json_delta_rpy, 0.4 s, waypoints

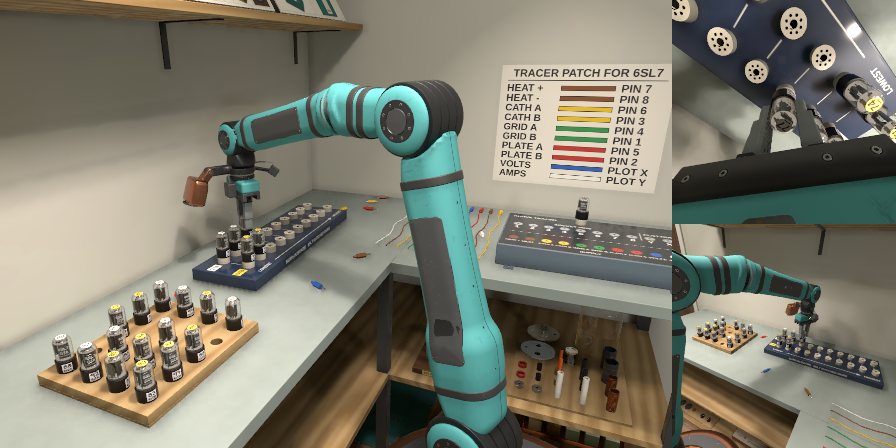R 601 -439 103, 0 0 -100, -63 78 0, 28. Base. Camera 227 745 514, 11 -94 -33, -99 -11 -2

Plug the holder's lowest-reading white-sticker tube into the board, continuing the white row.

{"arm": {"position": {"x": 1.9, "y": 4.8, "z": -2.5}, "rotation": {"roll": 0.0, "pitch": 0.2, "yaw": 0.0}, "grip": 0.01}}
